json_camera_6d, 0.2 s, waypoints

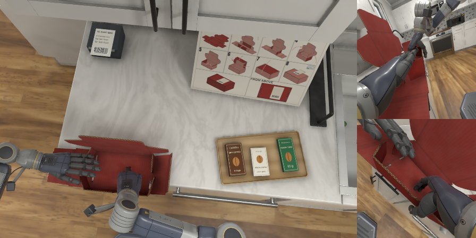R -173 237 1031, 0 40 92, -11 -91 40, 49, tips 16 17 124, 24 80 125, 6 84 124, -10 40 59, -21 40 53. L -346 209 1037, 49 55 68, -87 24 43, 29, tips 55 -104 74, 27 -144 97, 4 -153 102, -18 -145 97, -40 -124 84. Base. Camera 1990, 1 -30 -95
{"right": {"position": [-0.173, 0.237, 1.031], "rotation": [-0.994, 0.102, -0.046, -0.112, -0.911, 0.397], "gripper": 0.049, "thumb": [0.016, 0.017, 0.124], "index": [0.024, 0.080, 0.125], "middle": [0.006, 0.084, 0.124], "ring": [-0.010, 0.040, 0.059], "little": [-0.021, 0.040, 0.053]}, "left": {"position": [-0.346, 0.209, 1.037], "rotation": [-0.079, 0.799, -0.596, -0.870, 0.238, 0.433], "gripper": 0.029, "thumb": [0.055, -0.104, 0.074], "index": [0.027, -0.144, 0.097], "middle": [0.004, -0.153, 0.102], "ring": [-0.018, -0.145, 0.097], "little": [-0.040, -0.124, 0.084]}, "base": [0.000, 0.000, 0.000]}

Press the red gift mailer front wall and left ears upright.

{"right": {"position": [-0.173, 0.241, 1.035], "rotation": [-0.994, 0.105, -0.041, -0.112, -0.898, 0.425], "gripper": 0.047, "thumb": [0.016, 0.017, 0.124], "index": [0.024, 0.076, 0.125], "middle": [0.006, 0.082, 0.124], "ring": [-0.010, 0.041, 0.060], "little": [-0.021, 0.041, 0.054]}, "left": {"position": [-0.347, 0.211, 1.042], "rotation": [-0.072, 0.781, -0.621, -0.878, 0.245, 0.410], "gripper": 0.029, "thumb": [0.055, -0.104, 0.074], "index": [0.027, -0.144, 0.096], "middle": [0.004, -0.153, 0.102], "ring": [-0.018, -0.145, 0.098], "little": [-0.042, -0.118, 0.091]}, "base": [0.000, 0.000, 0.000]}
